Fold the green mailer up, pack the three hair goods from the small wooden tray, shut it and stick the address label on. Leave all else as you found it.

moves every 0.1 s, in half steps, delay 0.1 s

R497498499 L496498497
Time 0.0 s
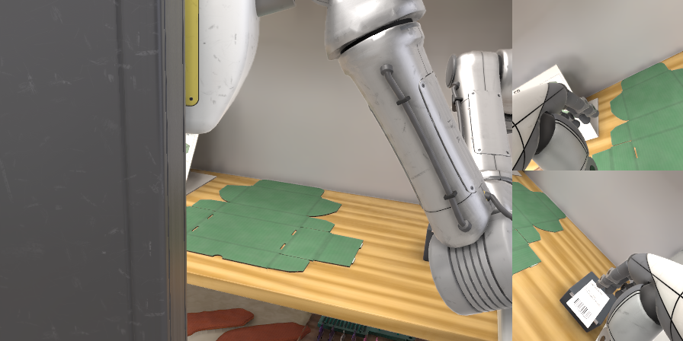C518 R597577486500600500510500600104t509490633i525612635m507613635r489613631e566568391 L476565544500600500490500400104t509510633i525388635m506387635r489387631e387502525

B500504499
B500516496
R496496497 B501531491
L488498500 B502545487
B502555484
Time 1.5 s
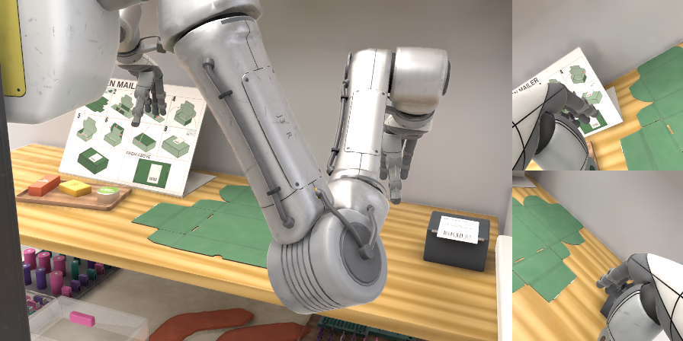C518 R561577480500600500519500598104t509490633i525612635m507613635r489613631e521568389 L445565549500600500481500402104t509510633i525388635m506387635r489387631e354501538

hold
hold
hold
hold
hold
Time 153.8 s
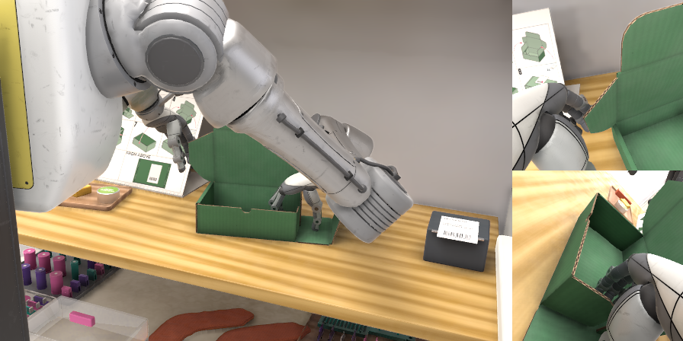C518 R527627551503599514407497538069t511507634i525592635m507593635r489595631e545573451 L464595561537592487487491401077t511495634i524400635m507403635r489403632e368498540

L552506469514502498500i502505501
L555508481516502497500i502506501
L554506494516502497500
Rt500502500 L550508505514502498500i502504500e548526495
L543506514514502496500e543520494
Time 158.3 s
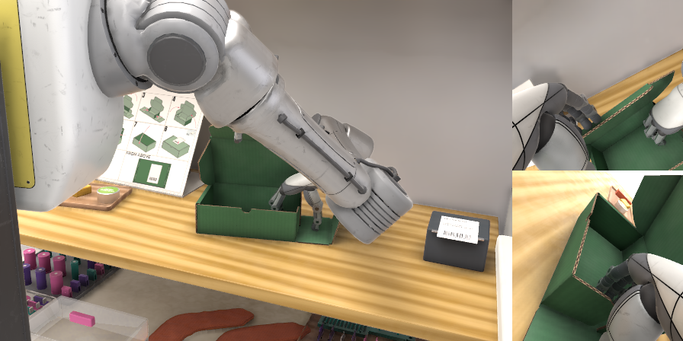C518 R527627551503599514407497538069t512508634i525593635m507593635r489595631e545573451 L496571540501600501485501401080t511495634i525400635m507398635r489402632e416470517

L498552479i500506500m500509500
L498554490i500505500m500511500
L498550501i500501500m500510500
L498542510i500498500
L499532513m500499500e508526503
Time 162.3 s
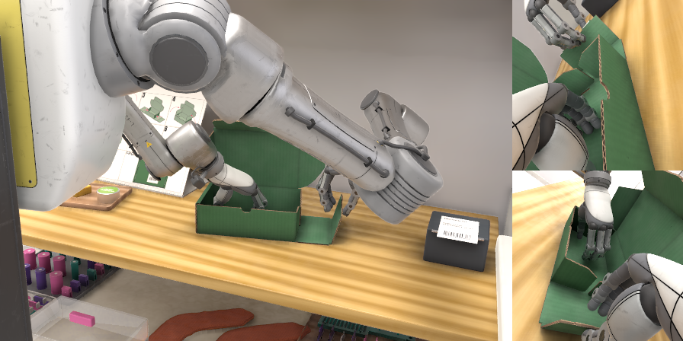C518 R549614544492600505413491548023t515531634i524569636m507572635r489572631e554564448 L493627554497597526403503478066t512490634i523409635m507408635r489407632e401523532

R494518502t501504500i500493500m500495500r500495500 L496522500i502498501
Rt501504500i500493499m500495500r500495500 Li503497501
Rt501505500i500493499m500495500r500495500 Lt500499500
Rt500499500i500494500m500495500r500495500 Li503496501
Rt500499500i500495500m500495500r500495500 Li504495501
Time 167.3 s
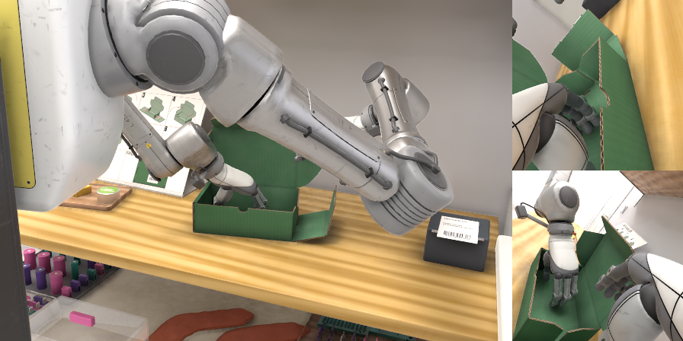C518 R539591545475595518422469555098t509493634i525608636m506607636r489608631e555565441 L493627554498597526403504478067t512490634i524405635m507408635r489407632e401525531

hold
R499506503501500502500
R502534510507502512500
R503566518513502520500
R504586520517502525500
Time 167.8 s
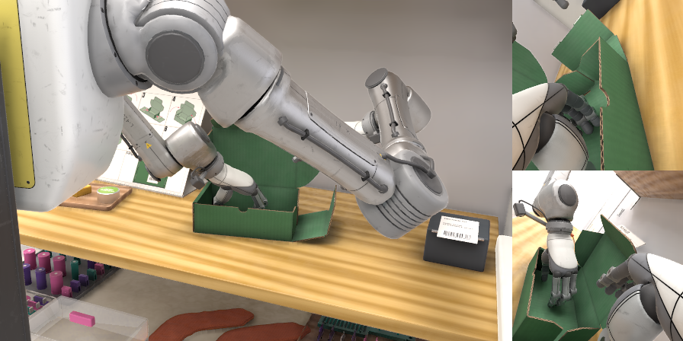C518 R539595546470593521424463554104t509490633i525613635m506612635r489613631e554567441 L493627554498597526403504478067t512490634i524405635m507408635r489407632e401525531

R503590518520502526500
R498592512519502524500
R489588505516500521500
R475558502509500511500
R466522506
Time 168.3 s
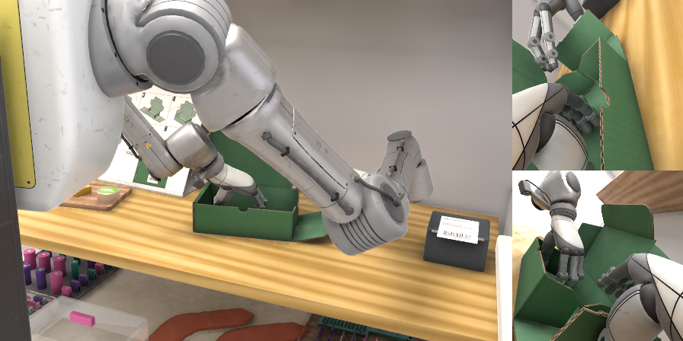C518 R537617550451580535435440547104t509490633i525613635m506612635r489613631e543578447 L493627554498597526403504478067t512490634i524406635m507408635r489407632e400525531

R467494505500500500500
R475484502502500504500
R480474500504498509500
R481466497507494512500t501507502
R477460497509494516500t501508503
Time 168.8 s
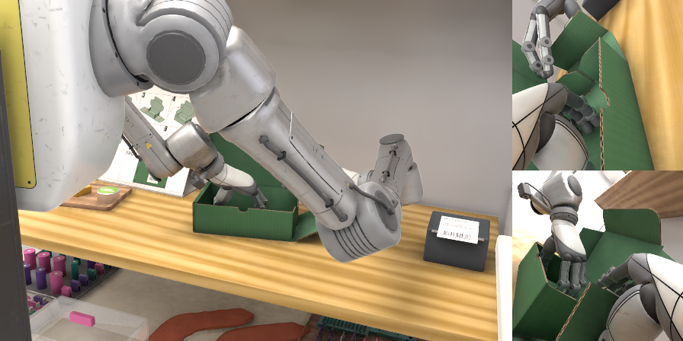C518 R532614551448577537436437544104t508485631i525613635m506612635r489613631e540580446 L493627554498597526403504478068t512491634i524406635m507408635r489407632e400525531

R475460498509494516500t501508503
R471460499509492516500
R468464501508492514500t501508502i500497501m500499500r500498500
R468474501507494510500t500506502i500496501r500496500
R470484502503494507500t500510503i500494502m500498500r500494500
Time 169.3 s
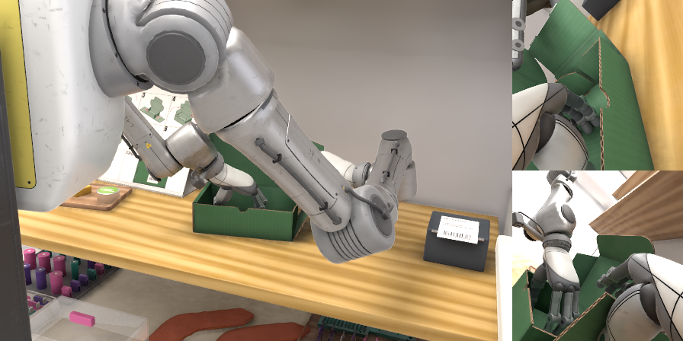C518 R525605550437568539442426535104t508488632i525611635m506612635r489612631e538582447 L493627554498597526403504478068t512492634i523408635m507408635r489407632e400525531

R475488502t500510503
R482492503t500510503
R490496502t500509502
R496500502t500508502
R498502501t500508502
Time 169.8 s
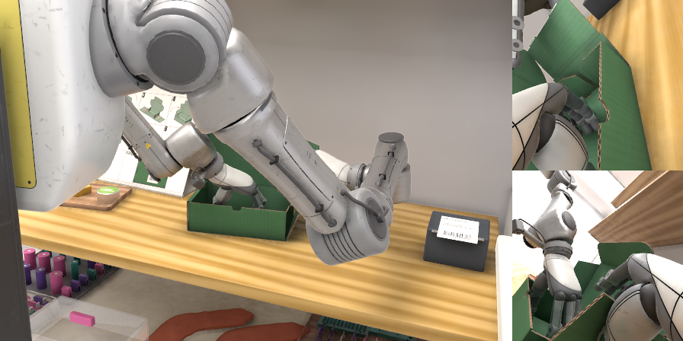C518 R522604550434565539444424532102t509490633i525606637m506610635r489607631e537583447 L493627554498597526403504477067t511493634i522412635m507408635r489407632e400525532

R498502501t500507502
R498504501t500506502
R500504500t500506501
R502506499t500507502i500499500m500499500r500498500
R502506499t500506501
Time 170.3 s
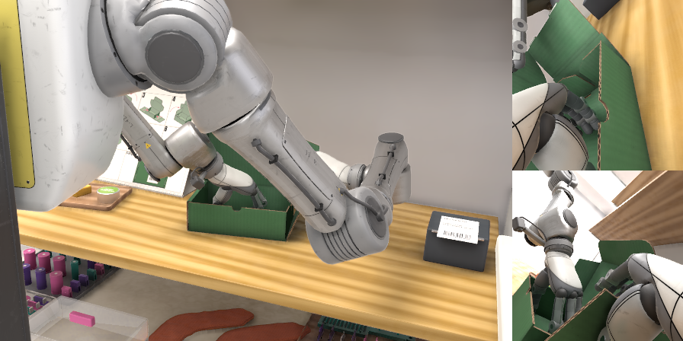C518 R522605550435566538443425533099t509494634i525606637m506610635r489607631e537583447 L493627554498597526403504477067t512493634i522411635m507408635r489407632e400525531

R502504499500498500500t500505501i500499500m500498500
Rt500505501i500499500
R498500501t499505501m500498500r500499500
Rt500505501i500499500
Rt499505501
Rt500505501
Rt500504501r500499500
Rt499504500
Rt500504500
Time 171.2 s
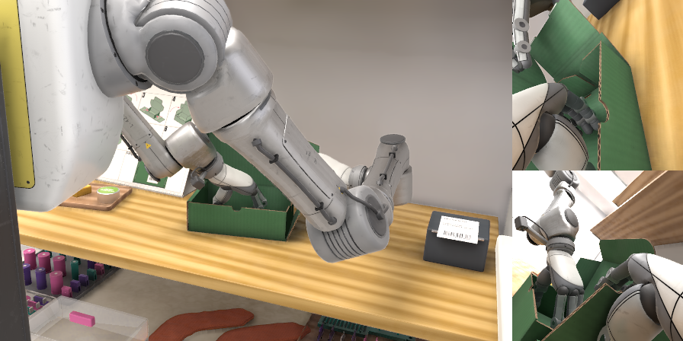C518 R523606550435566538443425532093t510496635i525604637m506608635r489604631e537582448 L493627554498597526403504477067t512493634i522412635m507408635r489407632e400525531

Rt500504500
Rt500505501i500499500m500499500
Rt500505501r500499501
Rt500506501i500499499m500499500
Rt500506501r500499500
Rt500506501
Rt500506501i500499500m500499500r500499500
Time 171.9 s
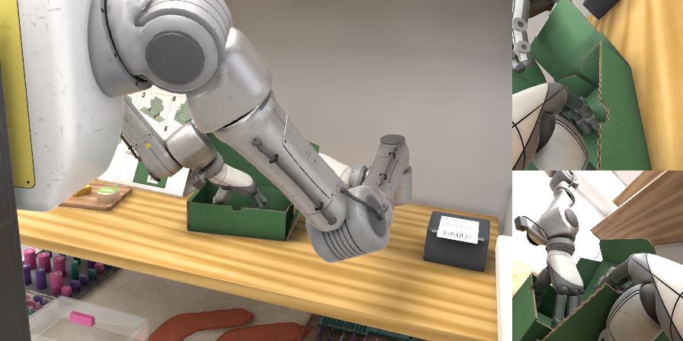C518 R523606550435566538443425532092t510497634i525602636m506607635r489602632e537582448 L493627554498597526403504477067t511493634i522412635m507408635r489407632e400525531

Rt500506501
Rt500506501m500499500
Rt500506501m500499500
Rt500506501
Rt500506501
Rt500506501r500499500
Rt500506501
Rt500506501
Rt500506501
Rt500506501
Rt500506501
Rt500506501
Rt500506500
Rt500506500
Rt500506500m500499500
Rt500507501i500499500m500498500r500499500
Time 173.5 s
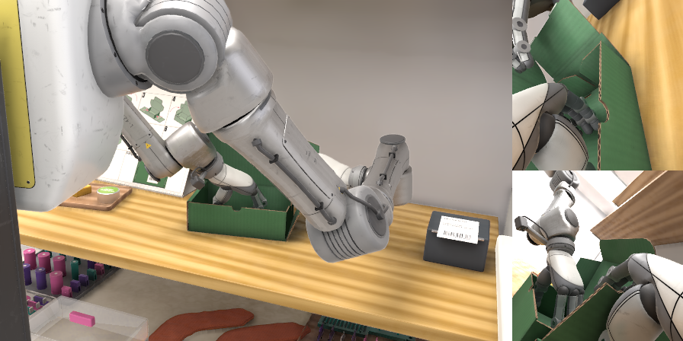C518 R523606550435566538443425532090t510497634i524601636m506605635r489601632e537582448 L493627554498597526403504477067t511493634i522412635m507408635r489407632e400525531

Rt500507501i500498500
Rt500507501r500498500
Rt500507501m500499500
Rt500507501i500499500
Rt500507501
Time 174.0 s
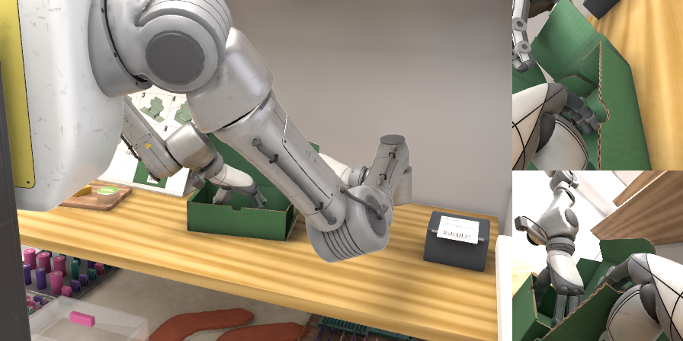C518 R523606550435566538443425532087t510498634i524599636m506603635r489599631e537582448 L493627554498597526403504477067t511493634i522412635m507408635r489407632e400525531

Rt500507501
Rt500507501m500499500
Rt500507501
Rt500507500
Rt500507500
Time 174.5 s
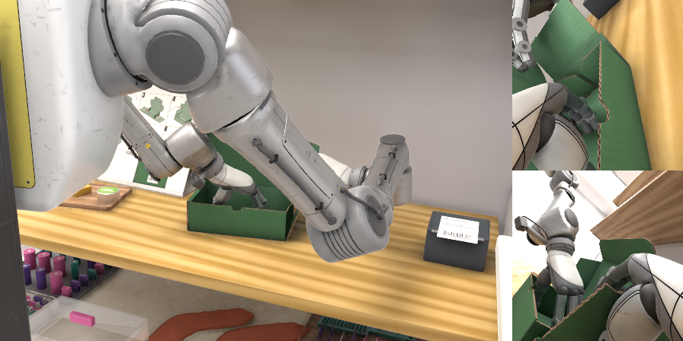C518 R523606550435566538443425532085t510499634i524599636m506602635r489599632e537582448 L493627554498597526403504477067t511493634i522412635m507408635r489407632e400525531

Rt500506500i500499500
Rt500507501i500498500m500499500r500498500
Rt500507501m500498500
Rt500507501
Rt500507500
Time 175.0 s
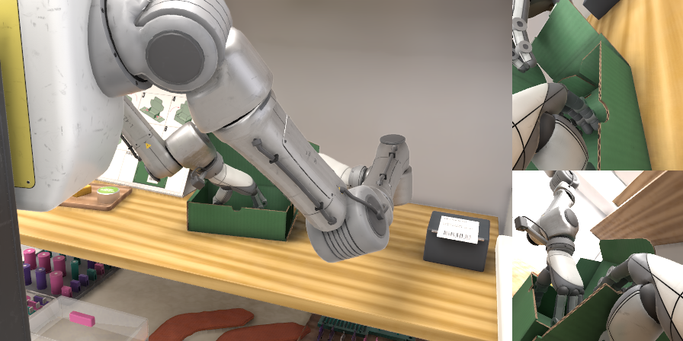C518 R523606550435566538443425532082t510501634i524597636m506601635r489597631e537582448 L493627554498597526403504477067t511493634i522412635m507408635r489407632e400525531

Rt500507500i500499500
Rt500507500r500499500
Rt500507501i500498500m500499500r500498500
Rt500508501m500498500
Rt500508501
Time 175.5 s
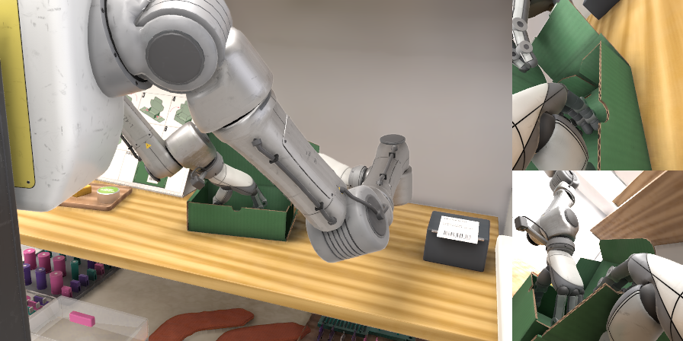C518 R523606550435566538443425532080t511502634i524596636m506600635r489596631e537582448 L493627554498597526403504477067t511493634i522412635m507408635r489407632e400525531

Rt500507500
Rt500507500
Rt500506500
Rt500507500i500499500m500499500r500499500
Rt500507500i500498500r500498500
Rt500507500m500499500
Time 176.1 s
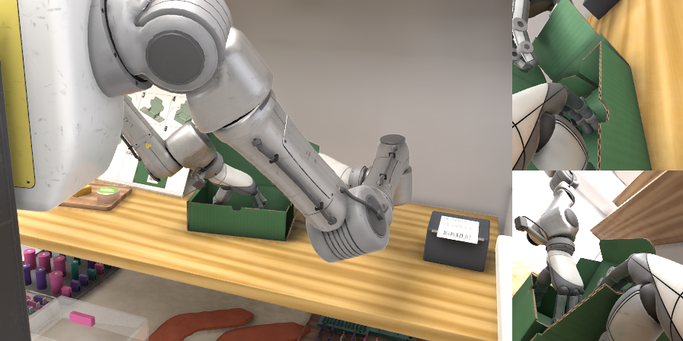C518 R523606550435566538443425532077t511504634i524595636m506598635r489595631e537582448 L493627554498597526403504477067t511493634i522412635m507408635r489407632e400525531

Rt500507500m500499500
Rt500507500i500498500m500498500r500498500
Rt500508500
Rt500508500m500498500
Rt500508500i500498500m500498500r500498500
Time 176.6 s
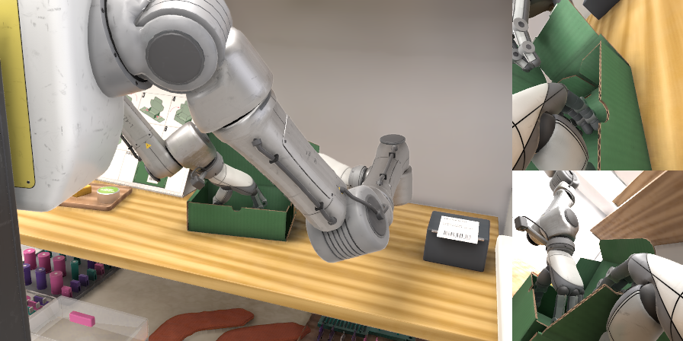C518 R523606550435566538443425532073t511505634i524592636m506596635r489592631e537582448 L493627554498597526403504477067t511493634i522412635m507408635r489407632e400525531

Rt500508500
Rt500508500i500498499m500498500r500498500
R493502503493500488500t500509500r500498500
R487506506485502476500t500509500i500498500m500498500
R485506506481500467500t500509500i500498500m500498500r499498500e523482492
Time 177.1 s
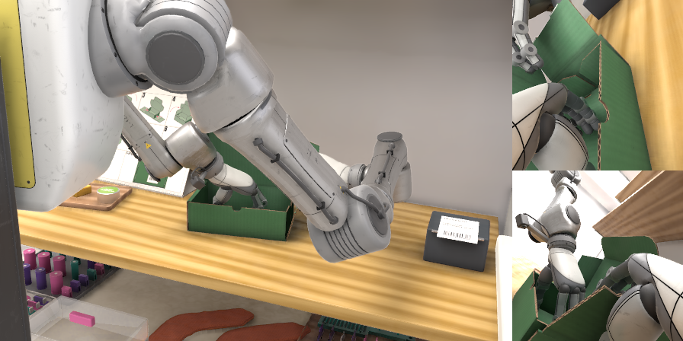C518 R523607550438570535439429535068t512508634i524589635m506594635r489589632e537582448 L493627554498597526403504477067t511493634i522412635m507408635r489407632e400525532

R485508506481500467500t500509500m500497500r499498500e525478498
R482508510480500465500t500508500r500498500
R482506510480502463500t500506500i500499500
R484506509479502461500t500507500
R485508506479502461500t500508500i500498500
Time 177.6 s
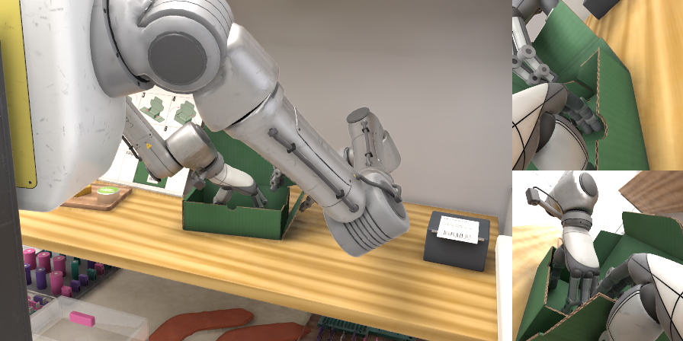C518 R522610551461589523422455544061t512512634i524587635m506591635r489587632e543577447 L493627554498596526403504477066t511493634i522414635m507408635r489407632e400525532

R487510506477500462500t500507500
R489512505477500462500t500506500
R492514506480502465500t499502500i500501500
R493516505484502468500t499502500
R499518503487502475500t500507499i500495499m500494499r500497500
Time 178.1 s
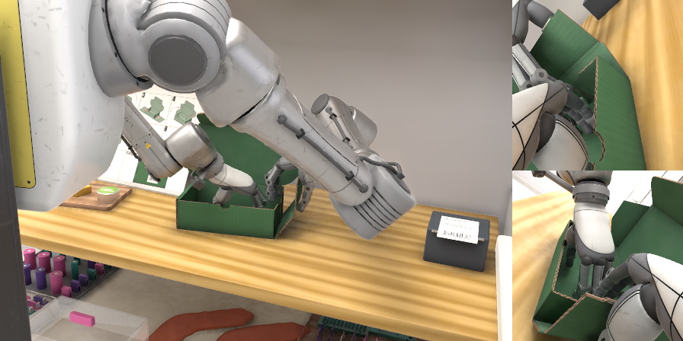C518 R521614551489599506414487549056t513516634i524586635m506591635r489587632e546572452 L493627554498597526403504477066t512493634i522413635m507408635r489407632e400525531

R502522499491500484500t500508499r500494500
R506524498496500491500t500509499i500493500m500494500r500494500
R506524498498500494500t500508499i500494500m500495500r500498500
R508520499t500508499i500494500m500495500
R508518499t500509498i500493499m500494499
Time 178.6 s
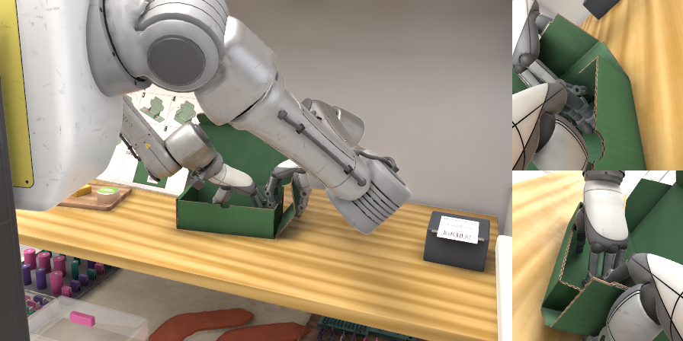C518 R522619551499600501413499549038t515526633i524578635m506583635r489587632e545571454 L493627554498597526403504477066t512492634i522412635m507408635r489407632e400525531

R510516498t500509498i500493499m500494499r499497499
R511516495501502502500t500508499i500492499m500493499
R515516494502502506500t499508499i499491499m500492499r499496499
R517516493504502509500t499509499i499490498
R520516491506502513500t500510498i499489498
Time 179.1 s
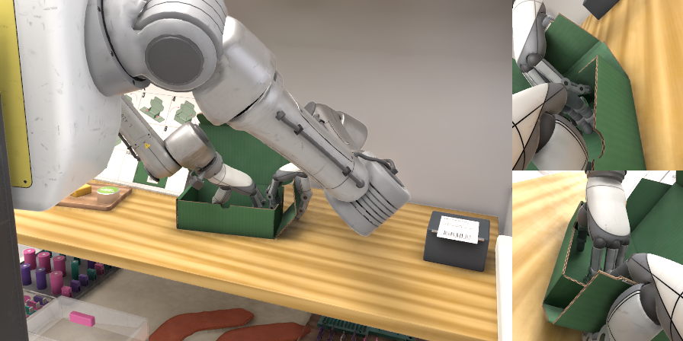C518 R522621551496600503413495549033t515531632i525577635m507582635r489590631e545572454 L492627554498597526403504477065t512491634i522411635m507408635r489407632e401525531

R520516491507504517500t499510497i499488497m499490498
R520514491510504518500t500511497i499487497
R517510493511502519500t500512497r500494500
R515508494511502521500t500513497i498486497
R513506494511504521500t500514497i498485497m500490498
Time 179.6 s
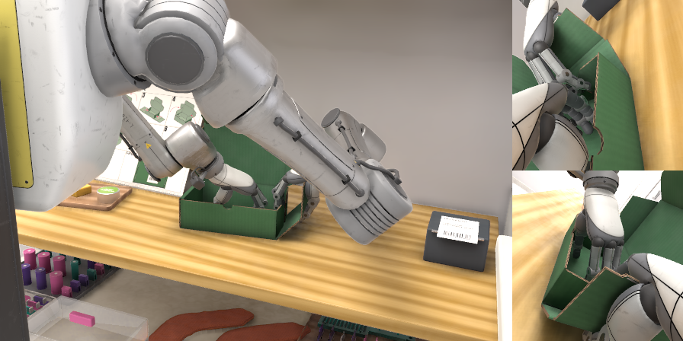C518 R525621550481598511415478547031t516532632i525577635m506581635r489589631e545574450 L493627554498597526403504478065t512489634i524407635m507408635r489407632e401525531

R511504495512504517500t500515496i498484496
R508504494511504515500t500516495i498483495m500490497
R507502497508504509500t500517495r500493499
R506502498t500518495i498483495
Rt500519494i497482495m499494498r500492499
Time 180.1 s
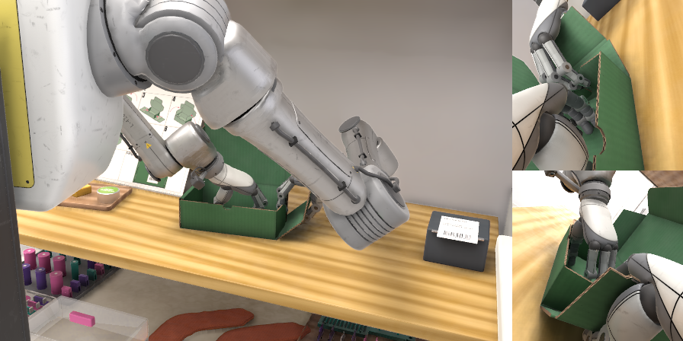C518 R525621549469594516418465546028t516532632i526577635m507575634r489590632e544576449 L493627554498597526403504478065t512489634i524407635m507408635r489407632e401525531

Rt500520494i497481495m499499500
Rt500521493i497481494r500491499
Rt500522493i498480494m499499500
Rt500522492i498479493m499498499
Rt500523491
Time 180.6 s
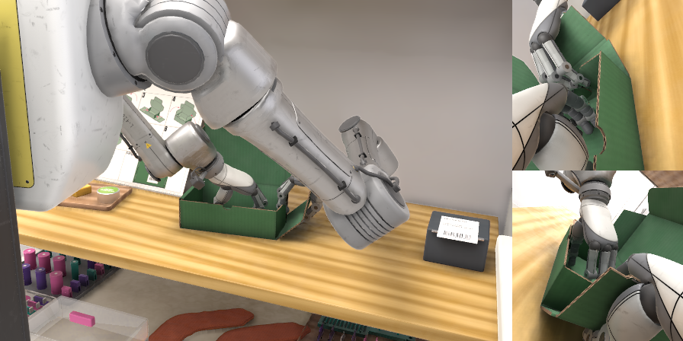C518 R525621549469594516418466546026t516533632i525577635m507574634r489590632e544575449 L493627554498597526403504478065t512489634i524407635m507408635r489407632e401525531

R506502498507504506500t500524491i497478493m499497499
R506502498509504511500t501524491i497477493r500490499
R506502498509506511500t501525490i497476492
Rt501527490r500490498
Rt501528489i497475491
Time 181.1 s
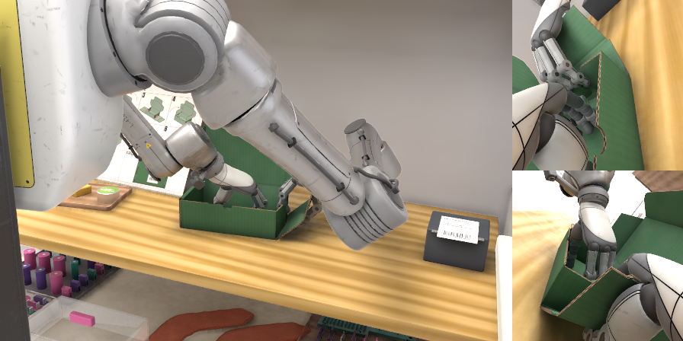C518 R526621549466592517419461545026t516533632i526577635m507573633r490590632e543576449 L493627554498597526403504478065t512489634i524407635m507408635r489407632e401525531

Rt501528489i497474491
Rt501529488m500497500
Rt501530487i496473490r500489498
Rt502531487i496472490
Rt502531487m499497499
Rt501525490i497477492m499499499r500491499 L494522496
R498494501509508505500t500510497i499491498m500499500r500497500 L494510496
R493488503509512507500t500499500i500501500m500501500r500501500 L490496498
R491486504509512511500 L464492513499506503500
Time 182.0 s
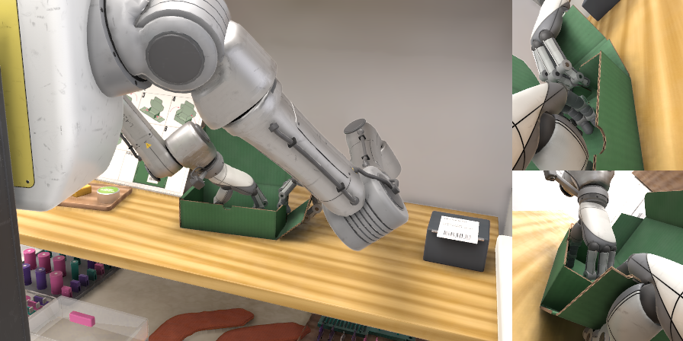C518 R526621549466592518419462545025t516533632i525577635m507572633r490590632e543576449 L493627554498597526403503478065t512488634i524406635m507408635r489407632e401524531

R490486502509510511500t500501500m500503500r500502500 L434494529501514502500t500502500i501502500
R491488500508506508500t500501500i500501500r500501500 L437504525501512502500
R491490500507504506500t500500499i500502500m500504501r500503500 L467514510i500502500
R497492499507504506500t499495500i499506500m500509501r499507500 L493520499
R501494497505504507500t498488500i499510499m500512501r499510499 L501522497
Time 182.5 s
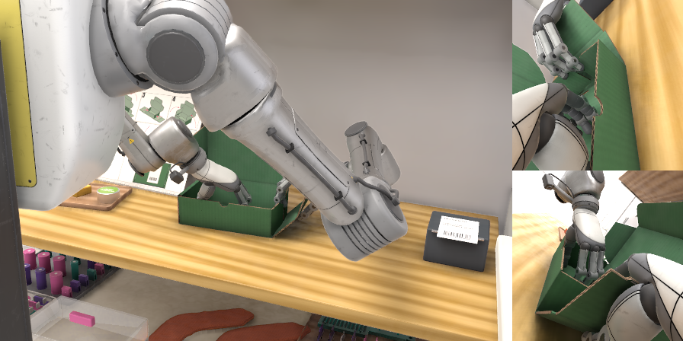C518 R524619551461589525425454548033t515528633i526580636m507574634r490593632e542579445 L483627559499597526401503485067t512490634i525406635m507408635r489407632e391524535

R498494501505502507500t497481501i499510500m500513501r499510499 L497526499i501503500
R497494503503502507500i500510500m499512501r499510500 L495530498
R497494503502502506500t498487500i500509500m499511500r499509500 Li501502501
R497496503502502506500t498490500i500510500m500511500r500508500 L495530498t500498501i502502501
R497496503504502505500t498490500i500511500m500511500r500505500
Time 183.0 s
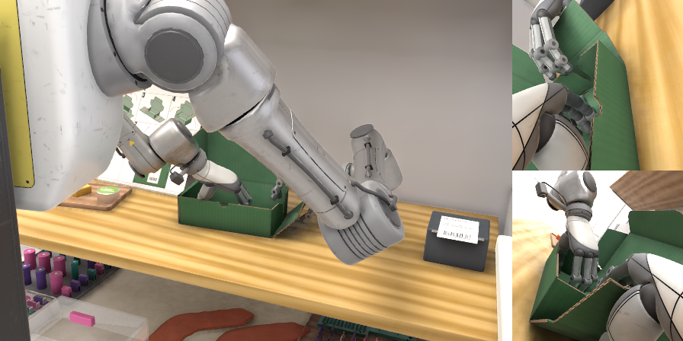C518 R523617551457586529429448548068t512509634i525594636m506593635r489609632e541580444 L484627558499597526401503485068t512492633i524407634m507408635r489407632e391525535

R496494502504502505500t498489500i500511500m500511500 Lt500497501i502502501
R498494501504502505500t498489500m500511500
R499494503502502506500t499491499i500507499m500510500 Lt501496500
R499494503503502507500 L493532499i503502501
R497492503505502507500 Li503502502
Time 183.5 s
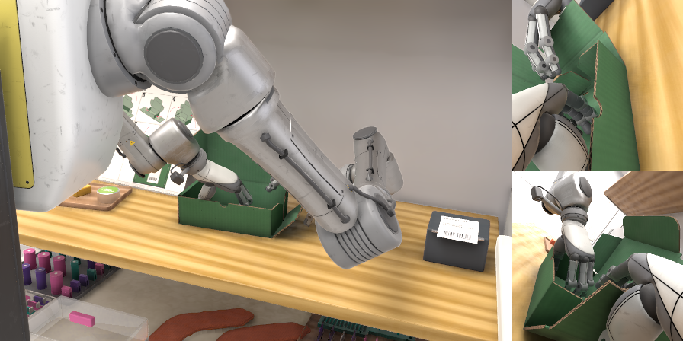C518 R523615551454582533432443547101t509492633i525609635m507610635r489614632e540581444 L484627558499597526401503485068t512492634i524408635m507408635r489407632e391525535

R498494501504504505500t500499500
R499494503504504505500 Lt501495500
R499494503502502506500 Li503501501
R499492503502502506500
R499492503504502505500 Lt501494500
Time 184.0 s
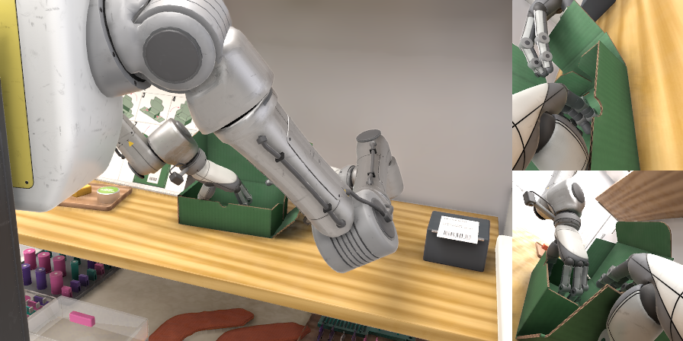C518 R522613551450579537437438546104t509490633i525612635m507613635r489614632e539582443 L484627558501597526401505485068t512492634i524408636m507408635r489407632e390526535

R498492501504502505500
R498492501504502505500
R499494503502502506500 Lt501493500i503501500
R499496503502502504500
R499498503501500502500 Li504501500
